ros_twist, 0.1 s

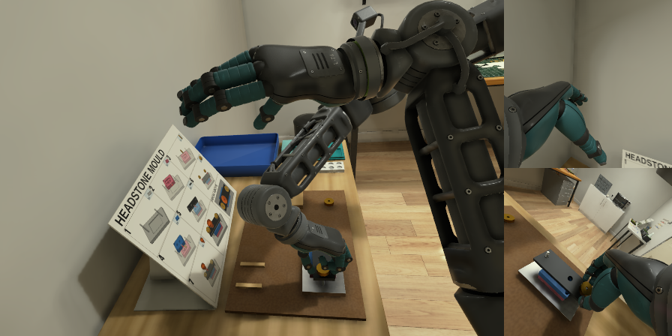R 447 -71 901, 0 0 -100, -98 -20 -1, 30, tips 15 24 124, 24 70 125, 6 69 125, -10 41 66. L 559 30 1296, 81 -15 -57, -52 -64 -57, 96, tips 15 12 123, 21 -106 124, 4 -106 125, -13 -107 122. Camera 465 371 1435, 18 -83 -53, -98 -14 -13

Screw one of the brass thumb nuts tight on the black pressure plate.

right_twist: {linear: {x: 0.000, y: 0.000, z: 0.000}, angular: {x: 0.00, y: 0.00, z: 0.00}}
right_gripper: {position: 0.024}
right_thumb: {thumb_x: -0.001, thumb_y: 0.047, thumb_z: 0.000}
right_index: {index_x: 0.001, index_y: -0.043, index_z: 0.000}
right_middle: {middle_x: 0.000, middle_y: -0.051, middle_z: 0.000}
right_ring: {ring_x: 0.000, ring_y: 0.000, ring_z: 0.000}
left_twist: {linear: {x: 0.000, y: 0.000, z: 0.000}, angular: {x: 0.00, y: 0.00, z: 0.00}}
left_gripper: {position: 0.096}
left_thumb: {thumb_x: 0.000, thumb_y: 0.000, thumb_z: 0.000}
left_index: {index_x: 0.000, index_y: 0.000, index_z: 0.000}
left_middle: {middle_x: 0.000, middle_y: 0.000, middle_z: 0.000}
left_ring: {ring_x: 0.000, ring_y: 0.000, ring_z: 0.000}
